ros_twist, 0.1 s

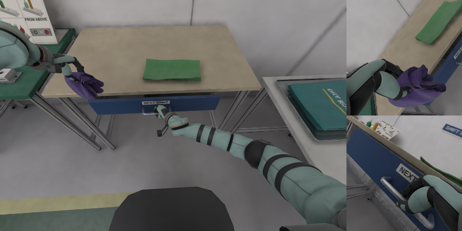R 547 58 31, 33 38 -87, 85 29 45, 1, tips 14 35 103, 17 53 105, 4 45 104. L 533 308 291, 0 0 -100, -99 17 0, 10, tips 9 -34 103, 18 -56 105, 3 -58 104. Base. Head -3 49. Camera 142 -2 629, 55 -3 -83, -5 -100 1

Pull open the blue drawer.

right_twist: {linear: {x: -0.200, y: -0.002, z: 0.002}, angular: {x: 0.02, y: 0.11, z: 0.14}}
right_gripper: {position: 0.000}
right_thumb: {thumb_x: 0.000, thumb_y: 0.000, thumb_z: 0.000}
right_index: {index_x: -0.001, index_y: -0.011, index_z: -0.006}
right_middle: {middle_x: 0.000, middle_y: 0.000, middle_z: 0.000}
left_twist: {linear: {x: 0.000, y: 0.000, z: 0.000}, angular: {x: 0.00, y: 0.00, z: 0.00}}
left_gripper: {position: 0.000}
left_thumb: {thumb_x: 0.000, thumb_y: 0.000, thumb_z: 0.000}
left_index: {index_x: 0.000, index_y: 0.000, index_z: 0.000}
left_middle: {middle_x: 0.000, middle_y: 0.000, middle_z: 0.000}
cmd_vel: {linear: {x: 0.000, y: 0.000}, angular: {z: 0.00}}
head: {pan: 0.00, tilt: 0.00}
